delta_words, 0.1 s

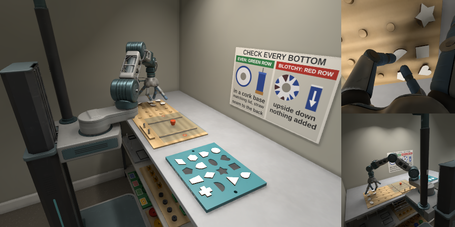R -145 477 1403, 0 100 0, 51 0 86, 20, tips 0 -19 157, 124 0 138, 0 20 157, -124 0 138. Base. Camera 558, -1 40 92, 100 1 0

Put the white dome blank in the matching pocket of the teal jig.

R down 8 tipaway 0 open 1t500500500i500500500m500500500r500500500 B500500500
